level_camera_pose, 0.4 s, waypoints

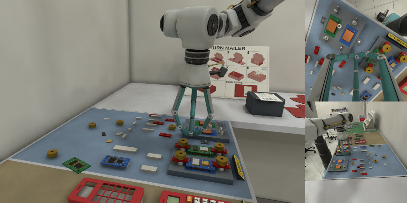R 116 257 538, 3 99 11, -22 12 -97, 10, tips 0 -9 199, 11 6 199, -11 6 199. Base. Camera 298, 0 30 95, 100 -2 0
R529564384503599511478512403010t500500500i500500500m500500500 B500500500

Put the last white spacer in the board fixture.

R531560393500599511507511401000t500503499i496498499m505497498
